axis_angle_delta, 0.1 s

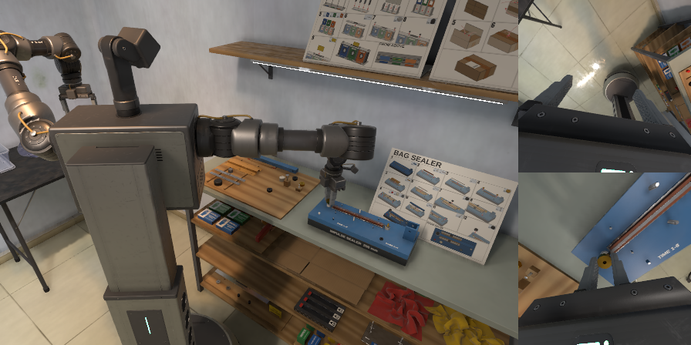R 244 -644 87, -1 0 -100, -94 -35 1, 24. L 534 380 358, 0 0 -100, 0 -100 0, 110. Base. Camera -819 -331 864, 86 -2 -52, -3 -100 -1

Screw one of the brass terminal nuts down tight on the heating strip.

right position: 0.0 0.0 0.0; rotation: 0.02 0.00 -1.00 0.4; gripper: 3.9
left position: 0.0 0.0 0.0
base: 0.0 0.0 0.0
